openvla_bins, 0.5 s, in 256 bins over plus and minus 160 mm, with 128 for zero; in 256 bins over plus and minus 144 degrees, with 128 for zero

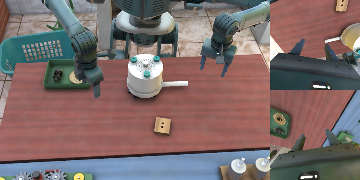R -155 -10 1064, -2 62 78, 60 63 -49, 70. L 290 -76 1124, 0 63 78, -90 -33 27, 70. Base. Camera 1053, 1 -62 -78

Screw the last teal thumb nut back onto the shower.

done
